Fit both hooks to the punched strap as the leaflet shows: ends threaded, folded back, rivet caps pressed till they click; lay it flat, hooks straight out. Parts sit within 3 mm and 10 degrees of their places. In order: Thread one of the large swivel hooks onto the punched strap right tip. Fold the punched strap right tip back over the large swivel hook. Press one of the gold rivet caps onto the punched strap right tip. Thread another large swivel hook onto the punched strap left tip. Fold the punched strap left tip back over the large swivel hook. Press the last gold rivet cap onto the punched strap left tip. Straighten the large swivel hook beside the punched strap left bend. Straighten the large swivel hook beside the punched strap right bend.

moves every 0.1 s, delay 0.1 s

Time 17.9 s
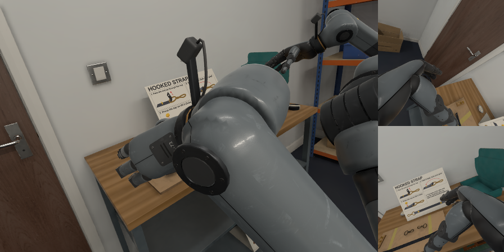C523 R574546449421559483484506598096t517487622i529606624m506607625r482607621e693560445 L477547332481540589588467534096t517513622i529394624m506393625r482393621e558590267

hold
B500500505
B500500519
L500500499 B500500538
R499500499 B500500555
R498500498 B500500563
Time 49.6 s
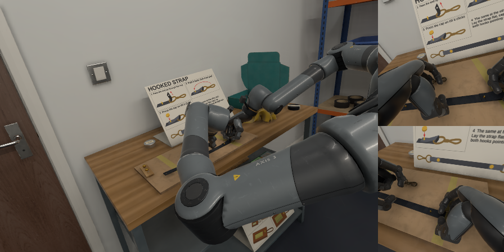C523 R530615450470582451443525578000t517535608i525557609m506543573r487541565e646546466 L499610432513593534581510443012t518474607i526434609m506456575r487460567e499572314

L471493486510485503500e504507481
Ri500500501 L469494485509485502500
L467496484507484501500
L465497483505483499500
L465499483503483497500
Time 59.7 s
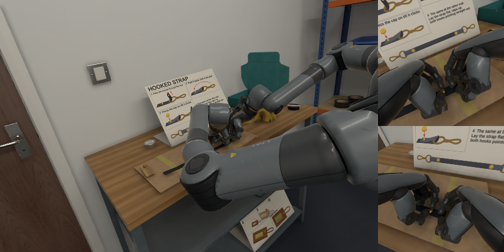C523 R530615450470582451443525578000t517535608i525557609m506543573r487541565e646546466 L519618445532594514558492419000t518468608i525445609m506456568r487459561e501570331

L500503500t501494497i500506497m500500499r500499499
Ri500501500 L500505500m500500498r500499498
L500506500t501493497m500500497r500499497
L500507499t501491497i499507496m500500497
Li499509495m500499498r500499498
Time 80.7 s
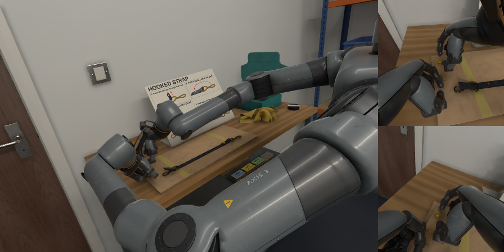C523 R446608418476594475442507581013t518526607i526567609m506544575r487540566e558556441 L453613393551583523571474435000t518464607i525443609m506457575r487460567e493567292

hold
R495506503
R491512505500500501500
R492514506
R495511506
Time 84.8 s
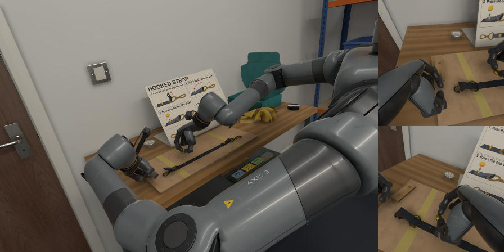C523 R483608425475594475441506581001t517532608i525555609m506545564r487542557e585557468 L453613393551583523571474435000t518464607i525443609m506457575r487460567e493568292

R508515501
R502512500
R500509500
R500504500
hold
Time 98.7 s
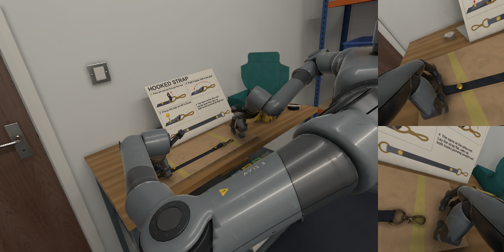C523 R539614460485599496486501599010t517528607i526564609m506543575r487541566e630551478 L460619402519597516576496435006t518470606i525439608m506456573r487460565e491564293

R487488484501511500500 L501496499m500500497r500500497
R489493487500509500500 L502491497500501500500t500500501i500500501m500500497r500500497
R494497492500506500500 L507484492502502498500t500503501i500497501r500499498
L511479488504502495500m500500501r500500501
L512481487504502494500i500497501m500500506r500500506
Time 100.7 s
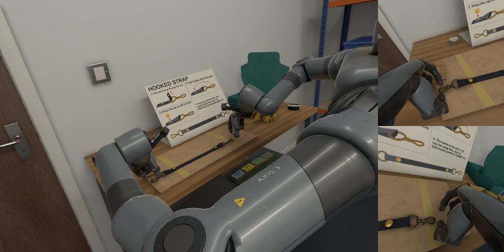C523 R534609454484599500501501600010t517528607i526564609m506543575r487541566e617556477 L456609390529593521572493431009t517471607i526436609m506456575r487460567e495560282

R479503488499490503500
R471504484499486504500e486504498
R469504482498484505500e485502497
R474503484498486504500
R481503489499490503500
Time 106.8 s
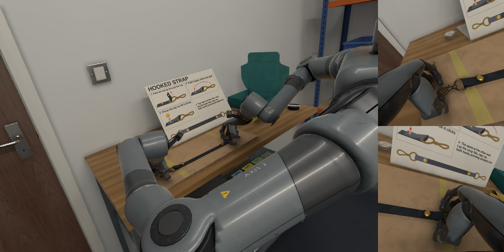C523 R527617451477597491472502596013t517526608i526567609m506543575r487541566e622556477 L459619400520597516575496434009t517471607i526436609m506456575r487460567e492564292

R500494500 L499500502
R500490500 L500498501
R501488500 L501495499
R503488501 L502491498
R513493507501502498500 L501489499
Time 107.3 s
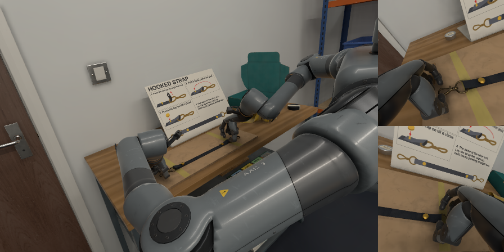C523 R527613451477597491472502596014t517525608i526567609m506543575r487541566e622554478 L458618401520597516575496434009t517471607i526436609m506456575r487460567e491564292

R522498513502505496500 L501489499
R522500513502505496500 L506488494502502497500
R518501510502504496500 L510486488504503495500
R513506506 L510488486504502494500
R507511504500501499500 L508491489503502495500
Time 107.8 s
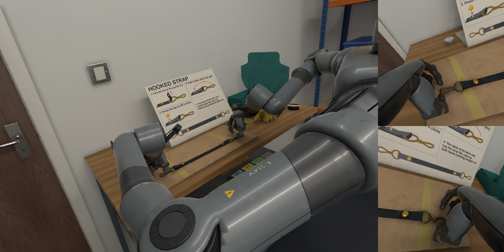C523 R537612457482598495479501598014t517525608i526568609m506543575r487541566e629550478 L461611397524595519573495432009t517471607i526436609m506456575r487460567e492561288

R503512503e502499500 L505495495
R501510502e499501500
R499505502
R498502503
R497500503
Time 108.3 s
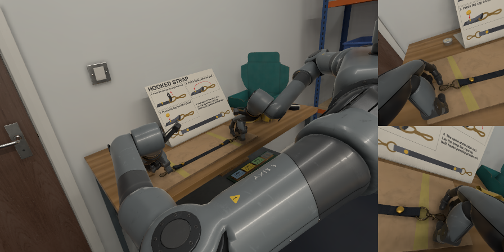C523 R538617459483598495480501598014t517525608i526568609m506543575r487541566e630551478 L463609396528594520572494431009t517471607i526436609m506456575r487460567e494560285

R497500503
R498499503
R500498501
R501494499
R501491498
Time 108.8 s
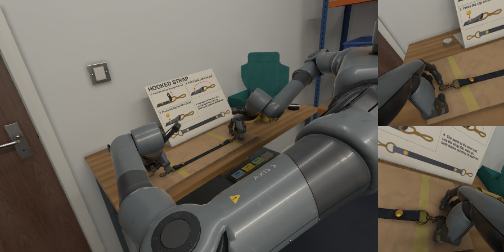C523 R538616460483598495480502598014t517525608i526568609m506543575r487541566e630551478 L463609396528594520572494431009t517471607i526436609m506456575r487460567e494560285

R500490499
R499490498500501500500
R497492494500504500500
R496494490500508499500
R495495487500511499500
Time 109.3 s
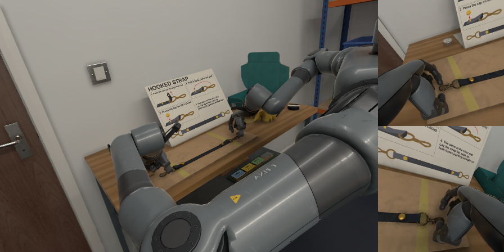C523 R537611457482598496484501599014t517525608i526568609m506543575r487541566e629550478 L463609396528594520572494431009t517471607i526436609m506456575r487460567e494560285

R495494485501512499500
R496495487501510499500
R497497491500507499500
hold
R500500499500501500500
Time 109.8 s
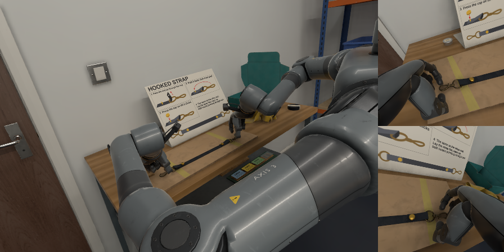C523 R535609452483599500501500600014t517525608i526568609m506543575r487541566e617555478 L463609395528594520572494431009t517471607i526436609m506456575r487460567e494560285

hold
hold
R498495504502500503500t500497500i500503500e502494501 L498493498503500504500t500503500i500497500
R495490508504500506500t500491500i501508500 L495486495506500508500t500508501i501492500
R494485509505500509500t500488504i501513504 L493481493508500511500t500513501i501487500
R493483511506500511500t500488507i501512507 L492479493509500513500t500514507i501484507
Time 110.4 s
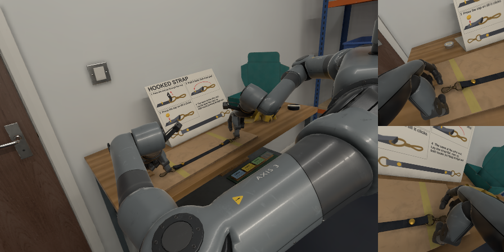C523 R533607453479598503502498600019t517522608i526571609m506543575r487541566e617554478 L462606395522594524572501431014t517475608i526432609m506456575r487460567e495559282

R492484512507500512500i500508507 L492479494509500513500t500511506
R493486511507500511500t500495503 L493482495509500513500
R494489510507500511500t500498501i500501501 L494486495510500513500t500504502
R494491508507500512500 L494489495510500513500
R495493508507500512500 L495490495509500513500
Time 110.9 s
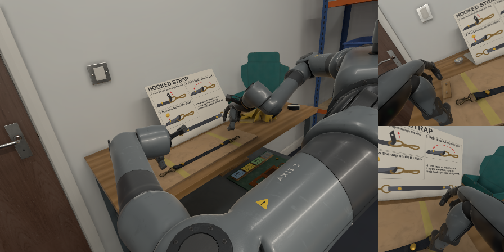C523 R529599460460590514503486599038t517509615i527584617m506543575r487541566e621552478 L457596392499591541568530433038t517490614i527416616m506456575r487460567e499553273

R495493508507500512500e504501499 L495490496509500513500
R495493508507500511500e504500500 L495491497509500514500
R494493508507500511500 L495491496509501514500
R494494508507500512500 L495491496509501513500
R495493508507500512500e506514497 L494490496510500513500
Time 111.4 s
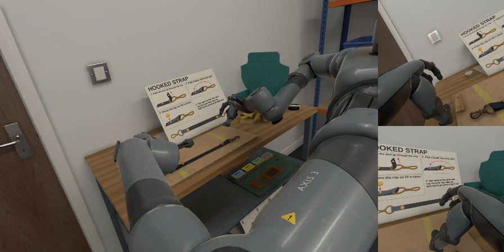C523 R525594465442577526507473596038t517509615i527584617m506543575r487541566e624553478 L454590391478580556555557439038t517491615i527416616m506456575r487460567e504554267

R495493508507500511500e507519496 L494490495510499513500
R495494507506500511500e506518496 L494491495509499513500
R496495506505501509500e504514497 L495493496507500510500
R498497504503501505500e503509498 L497496497505500507500
R499499502502500502500e502504499 L498498499
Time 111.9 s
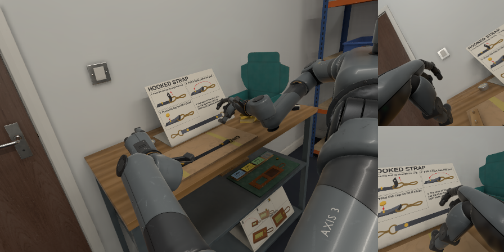C523 R522590469428560534514464592038t517509615i527584617m506543575r487541566e627561476 L451585389462563568539577450038t517491615i527416616m506456575r487460567e512569264

R500499501501500501500
L500499501500500501500
L501500500
hold
L500500500
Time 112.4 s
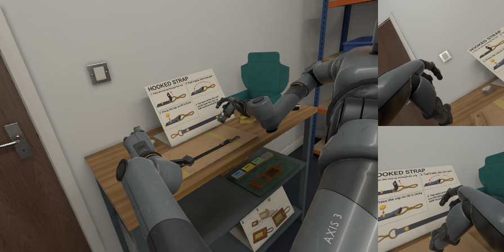C523 R522590469427558535514463592038t517509615i527584617m506543575r487541566e627562476 L451584389460560569536580452038t517491615i527416616m506456575r487460567e513571264

hold
hold
hold
R500500500
hold
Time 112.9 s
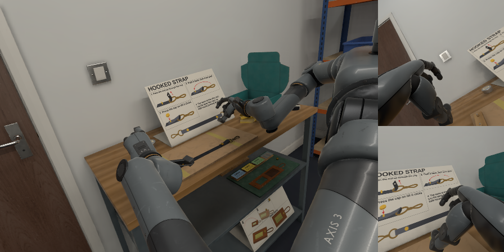C523 R522590469427558535514463592038t517509615i527584617m506543575r487541566e627562476 L450584389460560569536580452038t517491615i527416616m506456575r487460567e513571264

hold
hold
hold
hold
hold
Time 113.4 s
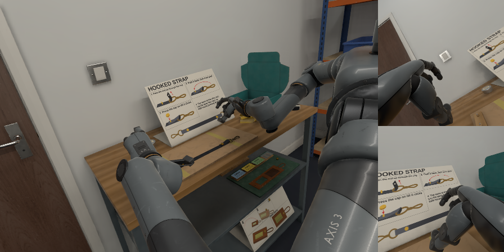C523 R522590469427558535514463592038t517509615i527584617m506543575r487541566e627562476 L450584389460560569536580452038t517491615i527416616m506456575r487460567e513571264

done
